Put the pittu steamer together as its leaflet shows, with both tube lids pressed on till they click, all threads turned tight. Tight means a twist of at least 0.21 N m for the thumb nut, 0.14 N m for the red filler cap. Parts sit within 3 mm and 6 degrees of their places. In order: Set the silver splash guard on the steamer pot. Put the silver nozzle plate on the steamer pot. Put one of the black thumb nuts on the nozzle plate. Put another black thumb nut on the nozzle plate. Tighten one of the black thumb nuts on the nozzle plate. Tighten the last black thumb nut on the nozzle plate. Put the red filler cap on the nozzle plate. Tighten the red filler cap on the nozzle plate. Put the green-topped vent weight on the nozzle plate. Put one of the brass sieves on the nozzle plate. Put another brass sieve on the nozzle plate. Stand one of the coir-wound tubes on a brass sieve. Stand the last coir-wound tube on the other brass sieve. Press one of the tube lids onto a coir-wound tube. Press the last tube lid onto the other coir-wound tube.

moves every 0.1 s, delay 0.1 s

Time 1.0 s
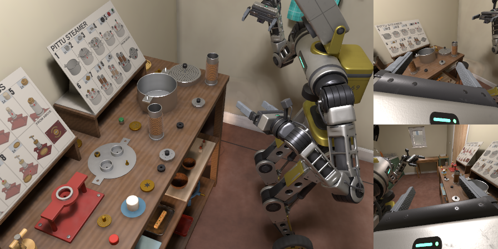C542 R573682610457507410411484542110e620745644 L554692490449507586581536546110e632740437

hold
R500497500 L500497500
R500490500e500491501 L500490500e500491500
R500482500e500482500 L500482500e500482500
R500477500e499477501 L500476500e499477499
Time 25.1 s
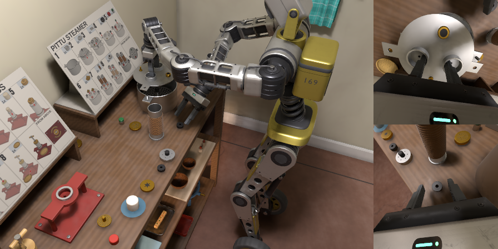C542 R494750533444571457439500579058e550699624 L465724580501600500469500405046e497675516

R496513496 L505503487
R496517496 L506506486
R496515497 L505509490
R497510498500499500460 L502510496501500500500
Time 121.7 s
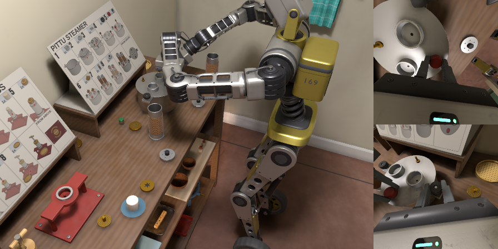C542 R475732599422557476470499595027e575689655 L483734569500600500596500474030e494682498

R500500500500499500516 L500500500500501500515
hold
hold
hold
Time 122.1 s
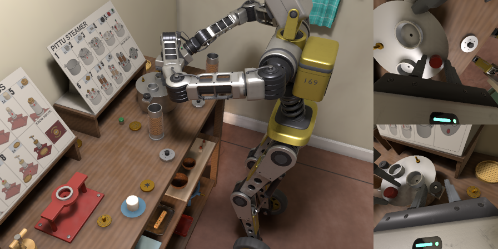C542 R475732599422557475469499595043e575688655 L483734569500600500596500472045e494682498

R500499500 L500499500
R501495501 L500495500
R504490501 L500488500
R506484503 L497479498502498500500
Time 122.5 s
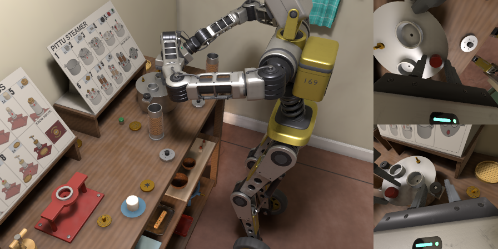C542 R475730600422557475469499595043e575688655 L483732569500600500596500472045e494682498

R507482508 L494472495504496499500
R504485518 L485469488508494498500
R502492528499500500500 L476470481511491497500
R499499538e515486509 L470477475513489497500
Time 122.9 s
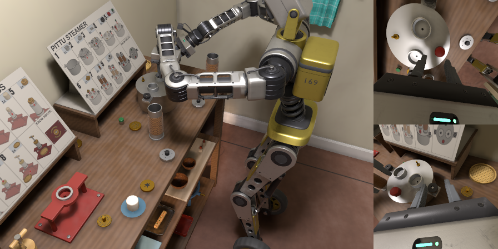C542 R477724605422557475469500595043e579684658 L478720565502600509598500479045e493678493

R496505545500500501500e515488508 L469484473515489498508
R493513545e507491504 L470492473515489499500
R491522539499500501500 L471497475515488499500
R488531529499500501500 L472502477515489499500
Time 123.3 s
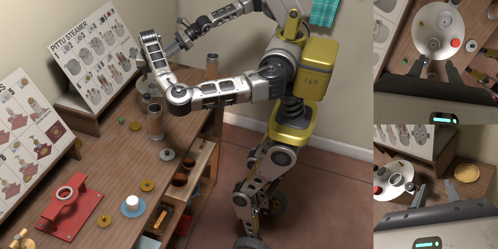C542 R475727623421556475469500595043e584679661 L465714554501595530600500496053e494678476

R486537520500500501500 L472506477515489500500
R486537510 L472511478515488501500
R488532503500500501500 L473514479514488502500
R492523500 L474518481514488503500
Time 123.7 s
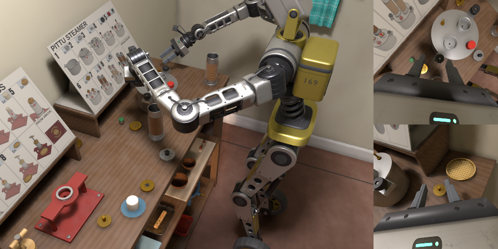C542 R469742630421555474469500595043e579684658 L453718544494586550599500513053e499683462

R495515500 L474521484515489503500
R497506500 L475526486515489503500
L475531488514488504500
R500500500 L477536492514488505500
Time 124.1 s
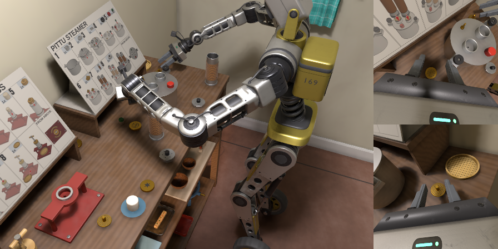C542 R467748630420554474469500595043e577690656 L442727538480573565596499529053e505690453

L479539496513489506500
L483537500510491505500
L488532504508493503500
L493523505505496502500
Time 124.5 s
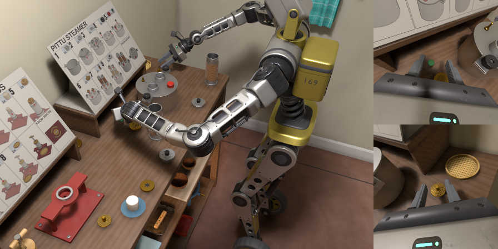C542 R467748630420554474469500595043e577690656 L434743536465560572590500543053e510699452

L497515504503498502500
L499507502
hold
hold
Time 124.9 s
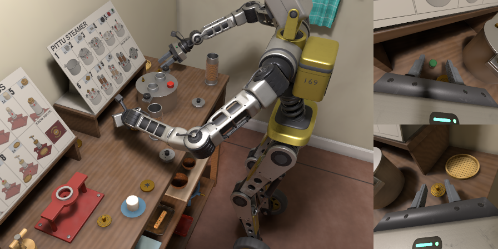C542 R467748630420554474469500595043e577690656 L433749538462556574589500546053e511704455

L498504501
L496509502500499500500
L496515504
L496518505
L497516505
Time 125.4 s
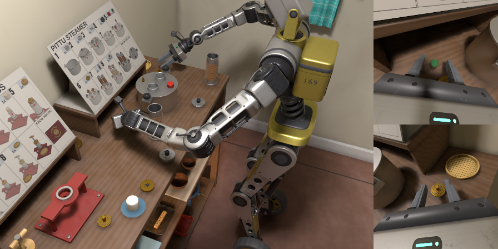C542 R467748630420554474469500595043e577690656 L431752538461556574589500546053e510706457

L498511504499500500500
hold
hold
L500500500
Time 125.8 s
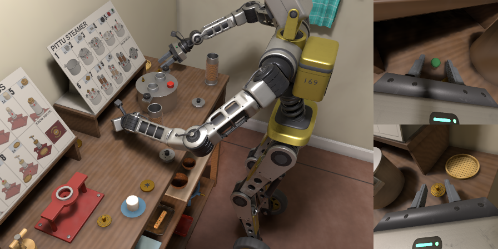C542 R467748630420554474469500595043e577690656 L431757540462556573589500546053e510709461

L500500500500500500460
L500500500500500500460
L500500500500500500460
L500500500500500500477
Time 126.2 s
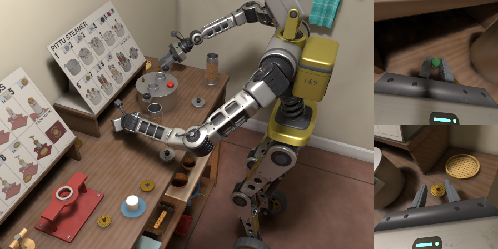C542 R467748630420554474469500595043e577690656 L431757540461556573589500546022e510709461

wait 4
L500495500
L500488500
L500477501
L502468502
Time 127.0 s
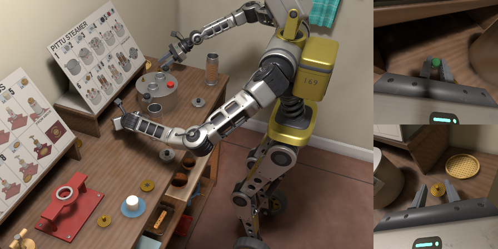C542 R467748630420554474469500595043e577690656 L431755540461556573589500546021e510708460

L506459505
L512453509
L520453514
L527457518
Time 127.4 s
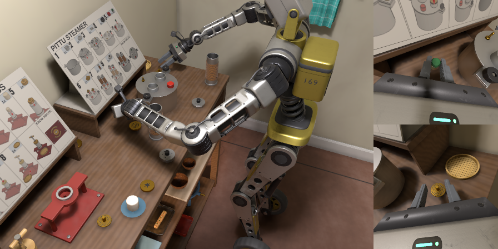C542 R467748630420554474469500595043e577690656 L433738542461556573589501547021e508699455

L533464523
L537469526
L539476528500500499500
L536481528
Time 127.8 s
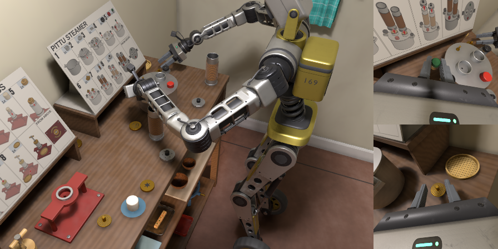C542 R467748630420554474469500595043e577690656 L447722551461557573589501546021e508693451

L528488527
L519495524
L510502519
L502507512
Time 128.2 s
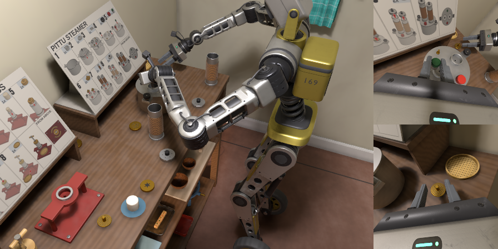C542 R467748630420554474469500595043e577690656 L459717563462557573588500547021e505694456

L499506505
hold
hold
hold
hold
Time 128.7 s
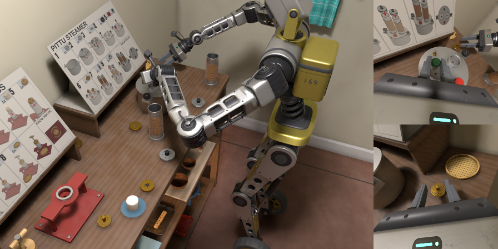C542 R467748630420554474469500595043e577690656 L459719566462557573589500547021e504696458

R498503499 L498500504
R496507498500501500500 L495500510
R494513498 L491502518
R493516498 L487503524
R495515498 L486505527e491502528
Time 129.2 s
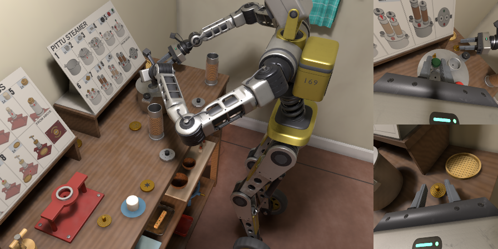C542 R466750629420554475470500595043e575692654 L457719570462557573589500546021e503697463

R496510499500500500460 L487508526501500501500e493502526
R498505500500500500460 L491511518
R500502500500500500465 L496513509
L499513502
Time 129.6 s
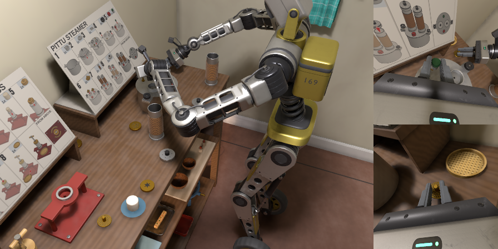C542 R464755629420555474470500595011e574697651 L452722580462556573589500546021e500698473

L500512500
L499511500
L500510500
L500506500
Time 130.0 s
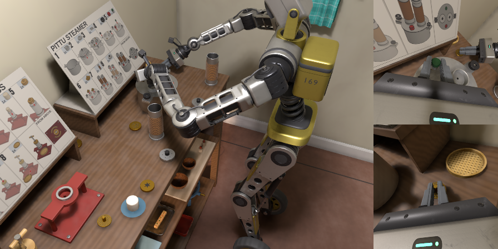C542 R464755629420555475470500595010e574697651 L451728581461556573589500546021e501701474

L500502500
hold
hold
R500494500 L500500500500500500517
R500488500 L500499499
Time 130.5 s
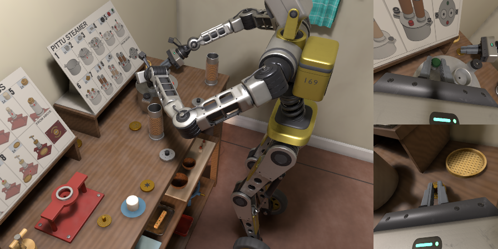C542 R464755629420555475470500595010e574697651 L451729581461556573589500546021e501701474

R500479497 L501495498
R500471494500499500500 L502489496
R501462487500498500500 L503483492500499500500
R502457480500497500500 L503480487
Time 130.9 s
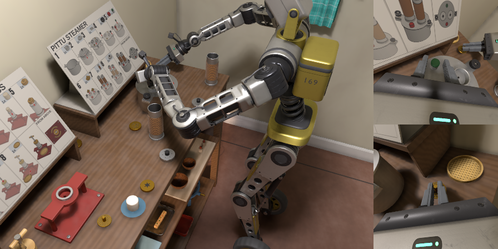C542 R464747628420554474469500595010e574689654 L452727580461556573589500546038e501700473

R503455474500496500500e499469505 L502483477499498500500
R504457470500495499500 L499489466499496499500
R504459465500495499500 L497495455499495499500
R504462461500495500500 L496499448499494499500
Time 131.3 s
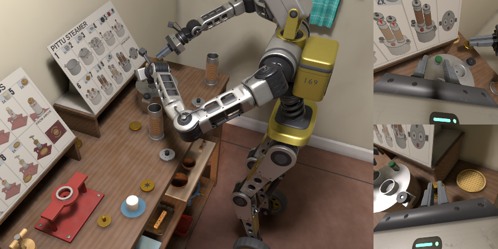C542 R465728618422555470464500593010e573676656 L452720571459557571587501550038e502697465

R504468456500496500500 L494501445499493499500
R505476453500496500500 L494504445499493499500e520484460
R505488453499496500500 L494505445498492499500
R504500456499496500500 L494506444498491499506
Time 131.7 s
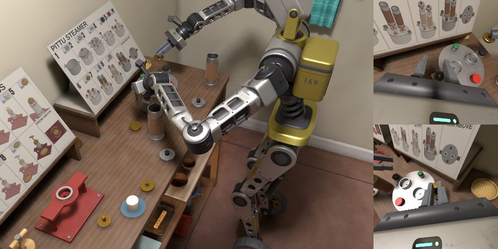C542 R467715600424555465458500591010e570671655 L450720548453558566582500558038e510692447

R503512466e488511491 L494507444498491498500
R503518476500498500500 L493508444498491498500
R502518486 L494508445499490498500
R501513494 L494508445499490499500
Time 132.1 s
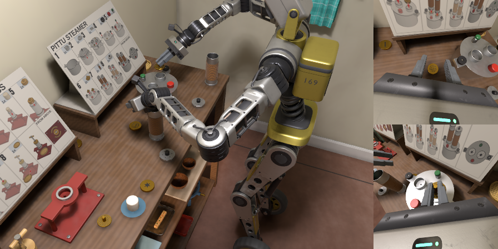C542 R469718584426555462455500589010e565675651 L448723523446561558573500568044e520684434

R500507499 L494508444498490498500
L493508444498489498500
L493509444498489498500
L494510444499489498500
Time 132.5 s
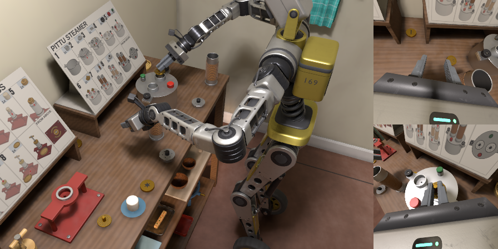C542 R469722583426555462454500589010e564678650 L445727499439563548561500579044e530676425

L494509444499490498500
L494509444499490498500
L493510444498490498500
L493511444499490498500
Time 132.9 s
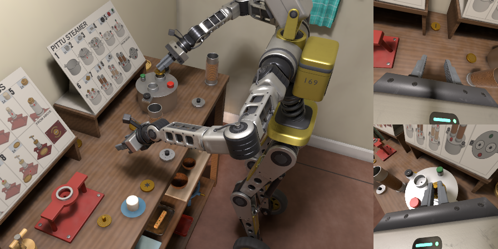C542 R469722583426555462454500589010e564678650 L443731475434566537549500587044e537668422

L494511445499490498500
L494511444499491498500
L493511445499492498500
L493512445499492499500
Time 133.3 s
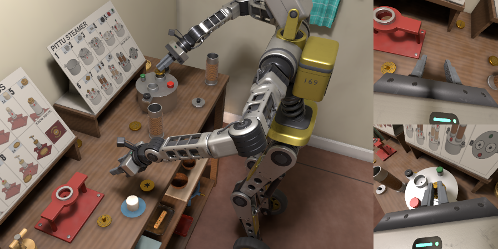C542 R469722583426555462454500589010e564678650 L440735452432568526536500593044e540665421

L493514447499493499500
L493515449499494499500
L493515458500495499500
L494515467500496499500
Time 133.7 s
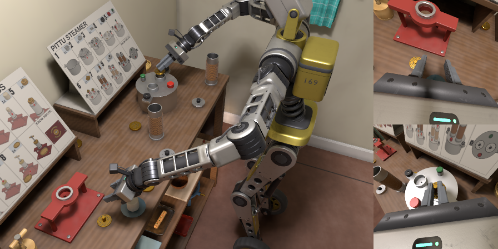C542 R469722583426555462454500589010e564678650 L437741429431570518526500597044e539668421

L495514480500497499500
L496511489
L498506496499499500500
hold
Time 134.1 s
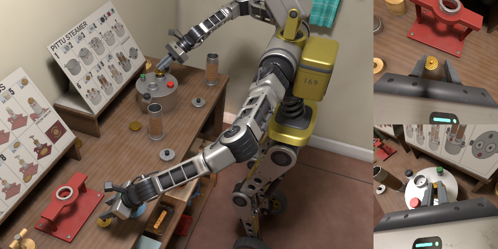C542 R469722583426555462454500589010e564678650 L435746419431571516522499598044e535673423

hold
hold
hold
R501504500 L498504498
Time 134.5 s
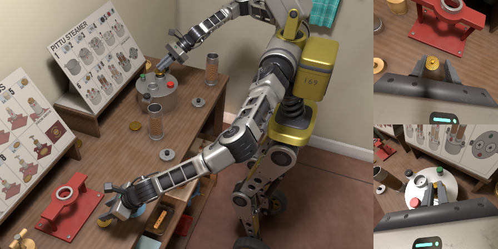C542 R469722583426555462454500589010e564678650 L435747419431571515521500598044e535673423

R501508500 L496508497
R500510500 L494515498
R500510500 L494519500
R500509500 L495517501
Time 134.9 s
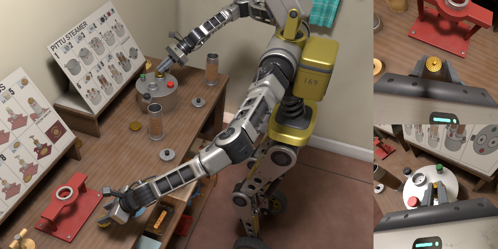C542 R469725583426555462454500589010e564680650 L433751418431571515521500598044e532676424

R500508500 L497511501500500500500
L498505500
R500504500500500500500
hold
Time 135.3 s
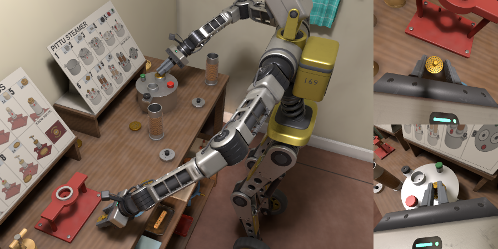C542 R469727583425554461454500589010e565682649 L432755418431571515522500598044e529679426

L500500500500500500460
L500500500500500500460
L500500500500500500460
L500501500500500500486
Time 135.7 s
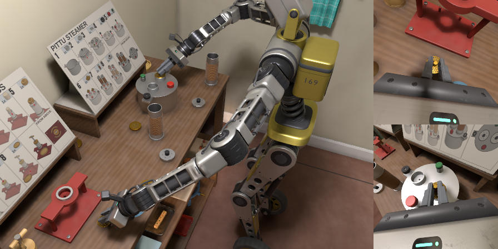C542 R469727583425554461454500589010e565683649 L432755418431571515521500598011e529680426

hold
hold
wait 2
R500504500500500499519 L499495500
R501503500 L500489501
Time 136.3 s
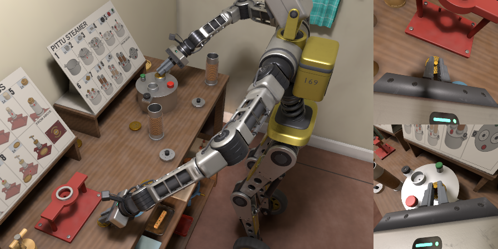C542 R469727583425554461454500589010e565683649 L432755418431570515521500598011e529680426

R502495501 L501482506
R505489503 L503477515500502500500
R509480506e507484508 L506475527500503500500
R516475508 L509476537501503500500
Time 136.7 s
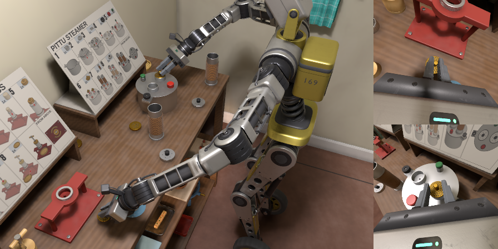C542 R470725583426555461454501589029e565682650 L432749421431571516522500597011e532675424

R529476514501500499500 L511477545501504500500
R540481520 L512477548500505500500
R547486524501499499500e545485524 L512478550500505500500e510491495
R550490525501499498540 L512479550500505500500e508495497
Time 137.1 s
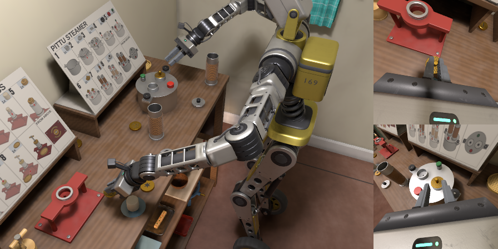C542 R482716589426556462454500589029e576675658 L437739439432571520528500596011e539668421

R551493525501500498540 L512480550500505500500
R552497526501500497540 L513482550500506500500
R552499526501499497518 L513482551501506500500
R552499526501499498500 L513482551501506500500
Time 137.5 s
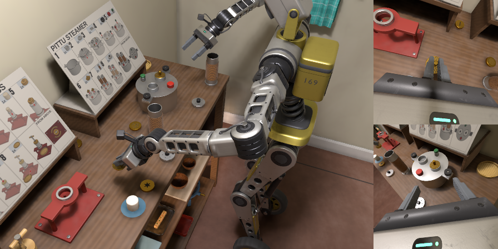C542 R503712600428558463454500589084e599670666 L442730460434571525536500593011e541667420

R551501525501499498500 L513483551500507500500
R548504524 L513483551500507500500
R540508519 L513484551500507500500
R530512514500500499500 L513485552500507500500
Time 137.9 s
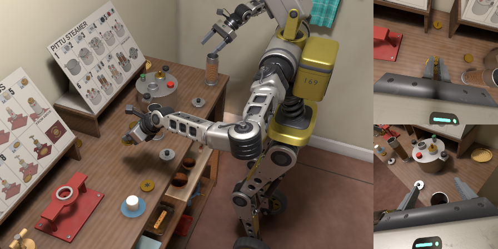C542 R525712611429560463453500588088e627671665 L448723482436571531544500590011e538668422

R517514508 L512486552501507500500
R506513504501500499500 L512486552501506500500
R501508502 L512487552500506500500
R500503501500500499500 L513488552500506500500e470514522
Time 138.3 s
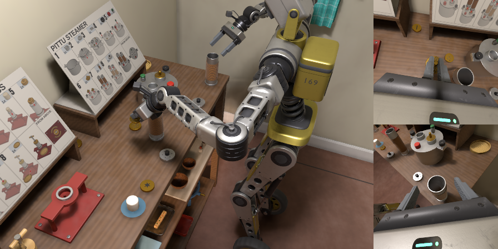C542 R533717615430561463453500588088e638672662 L453716505440570538553500585011e529674426

R500501500 L513490552500506500500e469511525
L512492553500506500500e468513530
L512495554500506500500
L511498553501505500500
